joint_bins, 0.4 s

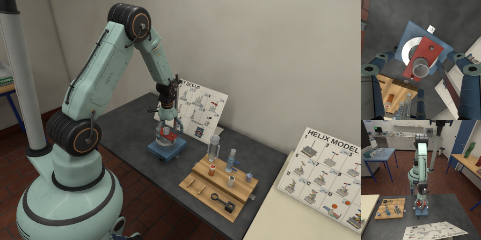R joints -5 28 117 -3 25 5, 425 40 860, 4 -1 -100, 100 6 4, 122, tips 0 -69 147, 59 34 147, -60 34 147. Torso joints 277. Base. Camera -209 -571 1551, 63 52 -58, 67 -74 5

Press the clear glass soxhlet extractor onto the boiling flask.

162 96 170 145 74 79 186 128 134 128 124 125 128 132 125 128 128 128 128 128
